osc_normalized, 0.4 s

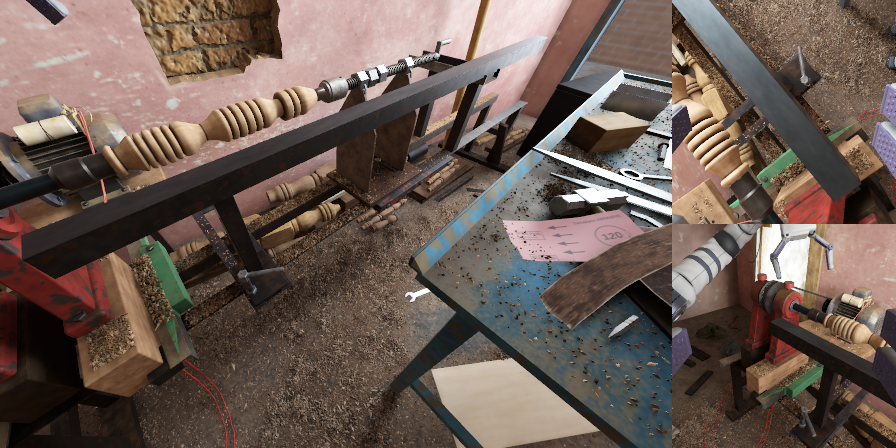R 336 -113 1116, 0 100 -7, 100 0 5, 120. L 392 301 1054, 22 -37 -90, -97 -9 -21, 120. Camera 152 5 1115, 67 4 -75, 7 -100 0

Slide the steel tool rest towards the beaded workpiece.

[0.000, 0.000, 0.000, 0.000, 0.000, 0.000, -1.00, 0.010, -0.038, -0.081, 0.084, -0.008, -0.084, -0.33]
